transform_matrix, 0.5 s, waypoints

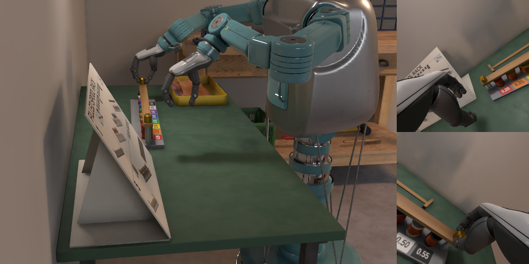R 559 -266 92, 17 -1 -99, 97 -18 17, 14, tips 15 30 124, 22 59 126, 4 59 125. L 491 215 151, 6 1 -100, -98 -21 -6, 47, tips 15 -16 125, 21 -78 125, 5 -78 126. Base. Camera 691 1512 535, -18 -92 -34, -98 18 3
right matrix: 0.175 0.970 0.166 0.559 0.984 -0.176 -0.011 -0.266 0.018 0.165 -0.986 0.092; gripper: 0.014; thumb: 0.015 0.030 0.124; index: 0.022 0.059 0.126; middle: 0.004 0.059 0.125
left matrix: 0.212 -0.976 0.059 0.491 -0.977 -0.212 0.008 0.215 0.004 -0.059 -0.998 0.151; gripper: 0.047; thumb: 0.015 -0.016 0.125; index: 0.021 -0.078 0.125; middle: 0.005 -0.078 0.126
base: 0.000 0.000 0.000

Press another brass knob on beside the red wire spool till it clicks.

right matrix: 0.175 0.969 0.174 0.560 0.984 -0.176 -0.011 -0.266 0.020 0.173 -0.985 0.093; gripper: 0.013; thumb: 0.015 0.028 0.124; index: 0.021 0.060 0.126; middle: 0.004 0.060 0.125
left matrix: 0.212 -0.975 0.059 0.490 -0.977 -0.212 0.008 0.215 0.005 -0.060 -0.998 0.151
